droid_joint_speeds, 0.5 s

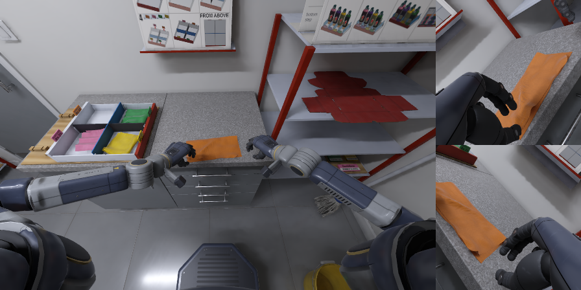R joints 73 58 -107 109 35 -31 23, 488 -152 89, 30 18 -94, 81 47 35, 19, tips 15 30 125, 24 64 126, 6 64 125, -10 40 66, -21 39 59. L joints 62 74 -122 115 1 -34 76, 458 114 87, 31 -15 -94, -83 44 -34, 20, tips 15 -29 125, 24 -65 125, 6 -64 125, -10 -40 66, -21 -39 60. Torso joints 654. Base. Head 0 52. Camera 93 -7 639, 62 0 -78, 0 -100 -1

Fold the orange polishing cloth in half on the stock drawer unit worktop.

[0.05, 0.00, -0.02, 0.04, -0.01, 0.01, 0.00, 0.80, 0.000, 0.000, 0.000, 0.000, 0.000, 0.000, 0.000, 0.000, 0.000, 0.000, 0.000, 0.000, 0.000, 0.000, 0.000, 0.02, 0.00, -0.01, 0.05, -0.02, -0.04, 0.00, 0.79, 0.000, 0.000, 0.000, 0.000, 0.000, 0.000, 0.000, 0.000, 0.000, 0.000, 0.000, 0.000, 0.000, 0.000, 0.000, 0.000, 0.005, 0.003, 0.001, 0.00, 0.00]
